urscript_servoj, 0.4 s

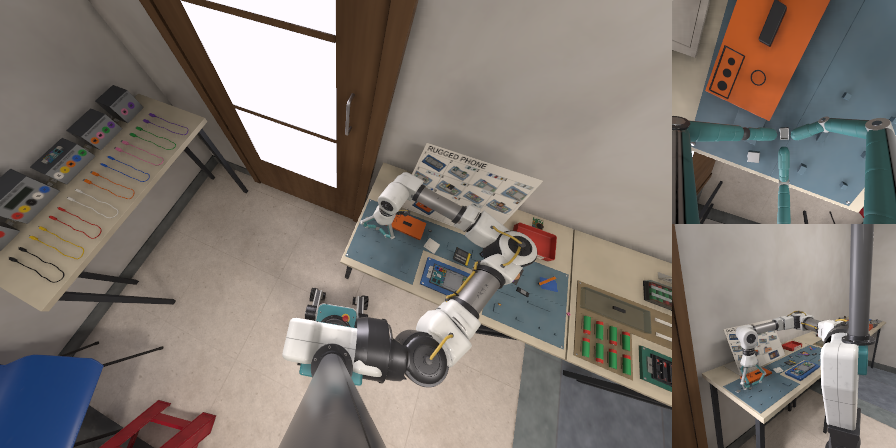R joints 95 45 -95 106 -92 84 81, 491 -126 -1, 0 0 -100, -94 34 0, 21, tips 0 -17 167, 15 9 168, -14 8 168. Torso joints 271. Base. Camera 125 1 946, 35 6 -93, 15 -99 0
servoj([1.6633, 0.7792, -1.6656, 1.8453, -1.6092, 1.4727, 1.4108])
rq_move(224)
set_thumb([0.000, -0.017, 0.167])
set_index([0.015, 0.009, 0.168])
set_middle([-0.014, 0.008, 0.168])
set_torso([0.271])
set_base([0.000, 0.000, 0.0000])

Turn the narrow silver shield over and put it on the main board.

servoj([1.6368, 0.7808, -1.6771, 1.8498, -1.6422, 1.4451, 1.3907])
set_index([0.015, 0.009, 0.167])
set_middle([-0.015, 0.009, 0.167])
